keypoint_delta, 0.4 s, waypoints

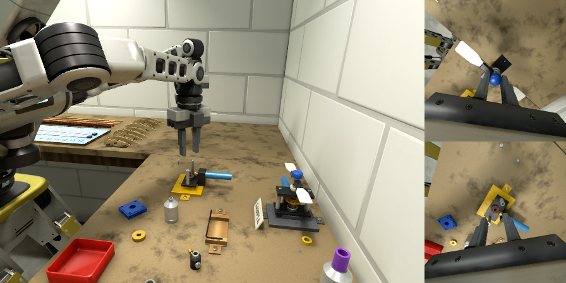R -57 247 631, 0 100 0, 78 0 63, 32. L -68 180 891, 0 100 0, 92 0 39, 23. Base. Camera 1210, 1 33 94, 100 -3 0

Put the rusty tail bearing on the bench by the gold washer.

R499572500501500499500500500 L500499500478501490522501509
